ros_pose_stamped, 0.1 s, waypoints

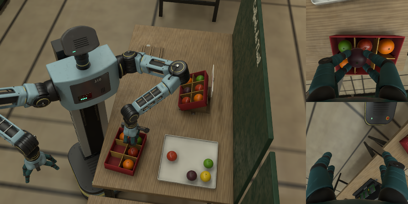R 387 -351 238, 0 0 -100, 0 100 0, 112, tips 19 -66 131, 19 66 131, -19 66 131, -19 -66 131. L 353 99 111, 0 1 -100, 71 -71 -1, 25, tips 19 21 131, 19 -21 131, -19 -21 131, -19 21 131. Base. Camera 1198 -250 1581, -54 30 -79, 47 88 1
right_pose: {position: {x: 0.3868, y: -0.3515, z: 0.2381}, orientation: {x: -0.001, y: -1.000, z: 0.000, w: 0.001}}
right_gripper: {position: 0.1117}
right_thumb: {thumb_x: 0.0186, thumb_y: -0.0659, thumb_z: 0.1312}
right_index: {index_x: 0.0186, index_y: 0.0658, index_z: 0.1312}
right_middle: {middle_x: -0.0186, middle_y: 0.0658, middle_z: 0.1312}
right_ring: {ring_x: -0.0186, ring_y: -0.0657, ring_z: 0.1312}
left_pose: {position: {x: 0.3533, y: 0.0988, z: 0.1112}, orientation: {x: -0.923, y: -0.384, z: -0.004, w: 0.005}}
left_gripper: {position: 0.0251}
left_thumb: {thumb_x: 0.0188, thumb_y: 0.0207, thumb_z: 0.1306}
left_index: {index_x: 0.0186, index_y: -0.0206, index_z: 0.1310}
left_middle: {middle_x: -0.0186, middle_y: -0.0206, middle_z: 0.1307}
left_ring: {ring_x: -0.0186, ring_y: 0.0213, ring_z: 0.1308}
base: {forward: 0.0000, left: 0.0000, turn_left: 0.000}

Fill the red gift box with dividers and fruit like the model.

right_pose: {position: {x: 0.3867, y: -0.3518, z: 0.2378}, orientation: {x: -0.001, y: -1.000, z: 0.000, w: 0.000}}
right_index: {index_x: 0.0186, index_y: 0.0657, index_z: 0.1312}
right_middle: {middle_x: -0.0186, middle_y: 0.0657, middle_z: 0.1312}
left_pose: {position: {x: 0.3295, y: 0.0330, z: 0.1086}, orientation: {x: -0.925, y: -0.381, z: 0.004, w: 0.002}}
left_gripper: {position: 0.0107}
left_thumb: {thumb_x: 0.0187, thumb_y: 0.0165, thumb_z: 0.1290}
left_index: {index_x: 0.0186, index_y: -0.0101, index_z: 0.1278}
left_middle: {middle_x: -0.0186, middle_y: -0.0130, middle_z: 0.1287}
left_ring: {ring_x: -0.0186, ring_y: 0.0116, ring_z: 0.1278}
base: {forward: 0.0001, left: 0.0003, turn_left: -0.001}
